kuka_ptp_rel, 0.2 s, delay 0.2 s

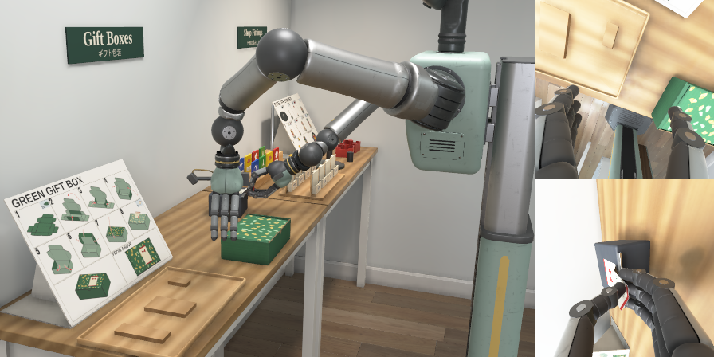R joints 81 57 -121 105 4 -37 -82, 664 -263 863, 81 13 -57, -56 -10 -82, 0, tips 0 -8 144, 23 1 144, 0 6 147, -23 2 144. L joints 113 39 -128 102 -65 12 -103, 534 259 926, 0 2 -100, 30 -95 -2, 126, tips 0 74 145, 23 -72 147, 0 -72 146, -23 -72 147. Torso joints 740. Base. Camera -15 1545 1408, 32 -91 -25, -94 -33 2

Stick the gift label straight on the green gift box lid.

R: PTP_REL {A1 0.94, A2 0.80, A3 0.61, A4 1.18, A5 -1.61, A6 -0.27, A7 0.47}
L: PTP_REL {A1 0.04, A2 0.05, A3 0.01, A4 0.10, A5 -0.01, A6 -0.04, A7 0.04}
